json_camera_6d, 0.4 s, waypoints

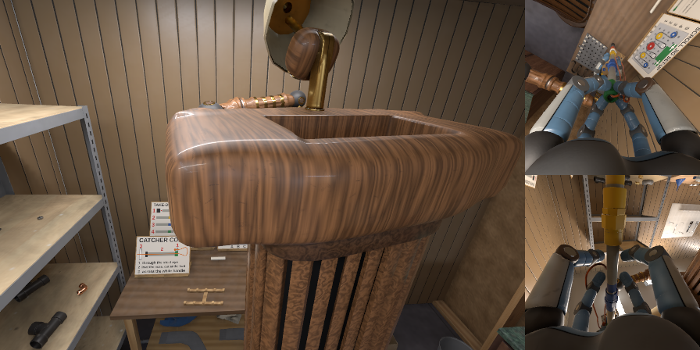R 139 155 1337, -93 9 -36, 31 -35 -88, 47, tips 0 -33 179, 34 0 179, 0 33 179, -34 0 179. L 146 -85 1233, -4 92 39, -100 -7 6, 21, tips 0 16 178, 19 3 177, -2 -24 179, -21 -2 177. Base. Camera 1127, 5 -92 -39
{"right": {"position": [0.139, 0.155, 1.337], "rotation": [0.205, 0.931, -0.302, 0.310, -0.355, -0.882], "gripper": 0.047, "thumb": [0.000, -0.033, 0.179], "index": [0.034, 0.000, 0.179], "middle": [0.000, 0.033, 0.179], "ring": [-0.034, 0.000, 0.179]}, "left": {"position": [0.146, -0.085, 1.233], "rotation": [-0.085, 0.383, -0.920, -0.995, -0.073, 0.061], "gripper": 0.021, "thumb": [0.000, 0.016, 0.178], "index": [0.019, 0.003, 0.177], "middle": [-0.002, -0.024, 0.179], "ring": [-0.021, -0.002, 0.177]}, "base": [0.000, 0.000, 0.000]}

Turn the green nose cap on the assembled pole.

{"right": {"position": [0.139, 0.155, 1.337], "rotation": [0.205, 0.931, -0.303, 0.310, -0.355, -0.882], "gripper": 0.058, "thumb": [0.000, -0.041, 0.179], "index": [0.041, 0.000, 0.179], "middle": [0.000, 0.041, 0.179], "ring": [-0.041, 0.000, 0.179]}, "left": {"position": [0.144, -0.083, 1.234], "rotation": [-0.078, 0.384, -0.920, -0.996, -0.079, 0.052], "gripper": 0.006, "thumb": [0.000, -0.010, 0.160], "index": [-0.017, 0.000, 0.152], "middle": [0.000, 0.016, 0.152], "ring": [0.014, 0.000, 0.152]}, "base": [0.000, 0.001, 0.000]}
